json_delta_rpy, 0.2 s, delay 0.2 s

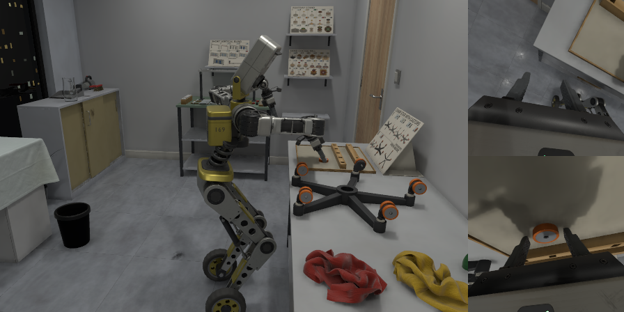R 497 66 29, 48 -13 -87, 25 97 0, 68. L 316 467 182, 37 0 -93, 0 -100 0, 62. Base. Camera -201 -1703 634, 12 94 -31, 99 -12 0

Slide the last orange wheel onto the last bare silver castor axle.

{"right": {"grip": 0.35}}
